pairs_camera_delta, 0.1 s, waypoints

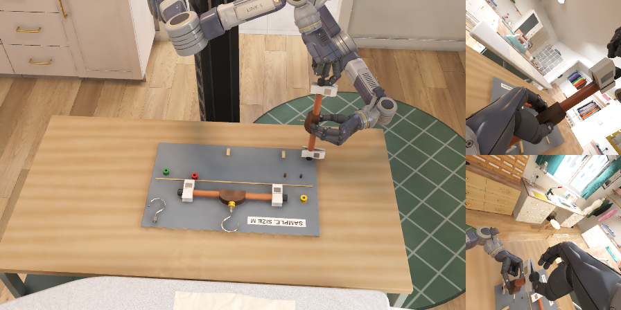R 247 -218 1372, 0 65 76, 67 57 -48, 30, tips 15 24 125, 24 69 125, 6 69 126, -10 40 66, -22 39 59. L 247 -93 1520, -98 -15 13, 19 -74 64, 16, tips 18 -30 124, 23 -61 125, 8 -61 124, -10 -43 55, -22 -42 50. Base. Camera 1266, 0 -65 -76

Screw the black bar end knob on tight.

R: position x=+1 y=+0 z=+0 rotation rx=+0.0 ry=-1.6 rz=-1.8 grip=-1 thumb thumb_x=+0 thumb_y=+1 thumb_z=+0 index index_x=+0 index_y=+0 index_z=+0 middle middle_x=+0 middle_y=-1 middle_z=+0 ring ring_x=+0 ring_y=+0 ring_z=+0 little little_x=+1 little_y=+0 little_z=+1 | L: position x=+2 y=+4 z=-1 rotation rx=-0.7 ry=+0.2 rz=-0.3 grip=-15 thumb thumb_x=+3 thumb_y=-29 thumb_z=-12 index index_x=-2 index_y=+10 index_z=-3 middle middle_x=-3 middle_y=+15 middle_z=-7 ring ring_x=+0 ring_y=+0 ring_z=+0 little little_x=+0 little_y=+0 little_z=+0 | base forward=+0 left=+0 turn_left=+0.1
